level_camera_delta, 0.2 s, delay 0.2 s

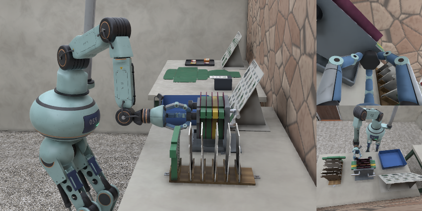R 111 490 1629, 99 -1 -11, -11 -20 -97, 38, tips 0 -26 145, 25 15 146, -23 13 145. Base. Camera 1429, 0 26 96, 100 1 0

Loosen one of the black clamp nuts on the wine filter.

R497500499392501512485t500520490i474482485m525486486
